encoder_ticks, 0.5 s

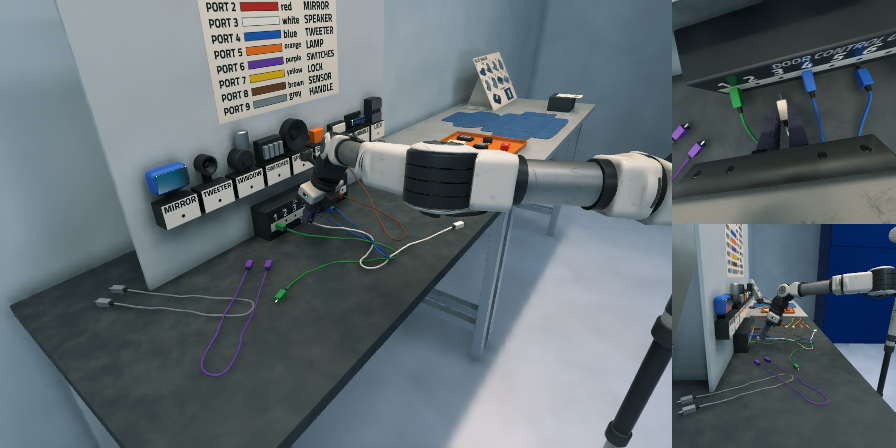R joints -20 95 101 78 -79 -58 -41, 912 -223 48, 43 -17 -88, -37 -93 0, 12. Torso joints 645. Base. Camera 572 601 497, 27 -84 -47, -96 -29 -4
1817,3132,3200,2934,1145,1388,1578,12,645,0,0,2048

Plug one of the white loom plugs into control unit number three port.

1857,3119,3192,2864,1135,1383,1612,0,645,0,0,2048
